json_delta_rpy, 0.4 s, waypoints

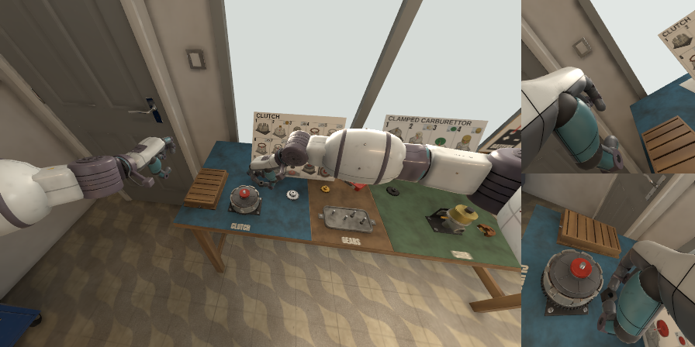R 654 56 99, 0 0 -100, 47 88 1, 8, tips 24 37 133, 26 76 135, 9 55 80. L 629 394 216, 49 -1 -87, -87 0 -49, 31, tips 24 -22 135, 24 -94 137, 8 -55 93. Base. Head 6 46. Camera 184 9 647, 69 8 -72, 11 -99 0

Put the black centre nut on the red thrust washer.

{"right": {"position": {"x": -36.7, "y": 57.6, "z": 32.5}, "rotation": {"roll": -0.1, "pitch": 0.2, "yaw": 11.7}, "grip": 0.00, "thumb": {"thumb_x": 0.3, "thumb_y": 6.2, "thumb_z": -2.1}, "index": {"index_x": 1.0, "index_y": -6.3, "index_z": -2.6}, "middle": {"middle_x": 0.0, "middle_y": -0.9, "middle_z": 0.5}}, "left": {"position": {"x": 0.0, "y": 0.0, "z": -0.5}, "thumb": {"thumb_x": 0.0, "thumb_y": 0.1, "thumb_z": 0.1}, "index": {"index_x": -0.1, "index_y": 0.2, "index_z": -0.6}, "middle": {"middle_x": 0.0, "middle_y": -0.2, "middle_z": 0.1}}, "base": {"forward": -0.2, "left": -0.5, "turn_left": 0.0}, "head": {"pan": -0.1, "tilt": 0.0}}
